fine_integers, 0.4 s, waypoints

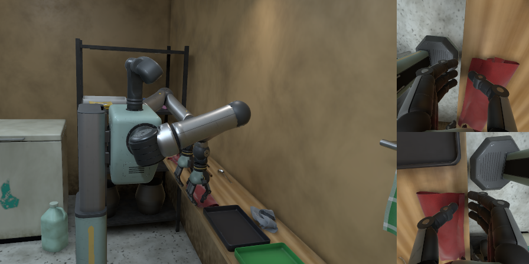R 354 33 32, 0 0 -100, -100 -1 0, 19, tips 0 -19 145, 23 18 147, 0 18 147, -23 18 147. L 348 256 32, -5 -1 -100, 100 1 -5, 19, tips 0 19 145, 23 -18 147, 0 -18 146, -23 -18 147. Base. Camera -110 -1334 691, 30 93 -23, 95 -29 6
35390,3268,3182,22322,-22065,64,1913,0,-1922,14524,2303,1763,14657,0,1761,14661,-2303,1768,14665,34800,25559,3178,-21890,-22108,587,1923,0,1935,14470,2303,-1791,14673,0,-1759,14643,-2303,-1760,14666,0,0,0

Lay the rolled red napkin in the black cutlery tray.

35590,2869,7507,22151,-21928,-306,1937,0,-1943,14520,2303,1759,14648,0,1774,14656,-2303,1764,14655,35247,26248,7372,-21734,-21966,866,1942,0,1954,14466,2303,-1761,14662,0,-1755,14633,-2303,-1773,14661,1,17,1
